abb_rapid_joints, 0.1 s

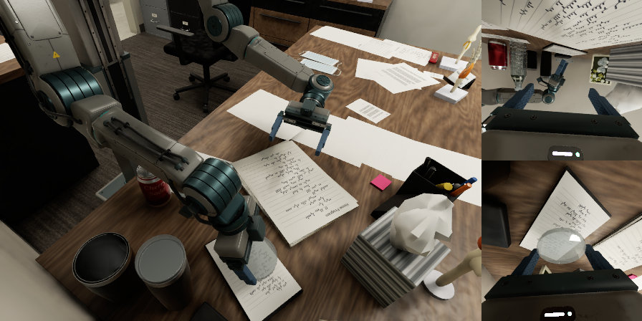R joints 24 9 66 17 -70 -23, 689 -303 66, 35 12 -93, -31 95 0, 91. L joints 28 -5 47 76 -78 -103, 646 -27 137, 10 -97 -21, 99 10 0, 110. Torso joints 903. Camera 772 -517 566, -35 61 -72, 85 52 2
T_ROB_R: MoveAbsJ [24.0,8.7,66.0,16.6,-69.7,-23.1], vmax, fine, tool0;
T_ROB_R: g_MoveTo 91.4;
T_ROB_L: MoveAbsJ [28.0,-5.4,47.4,75.7,-77.9,-102.7], vmax, fine, tool0;
T_ROB_L: g_MoveTo 110.0;
Set_torso [902.9];

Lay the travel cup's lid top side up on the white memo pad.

T_ROB_R: MoveAbsJ [23.9,8.8,64.7,16.7,-68.3,-23.6], vmax, fine, tool0;
T_ROB_R: g_MoveTo 70.2;
T_ROB_L: MoveAbsJ [28.0,-5.5,47.5,75.6,-77.9,-102.7], vmax, fine, tool0;
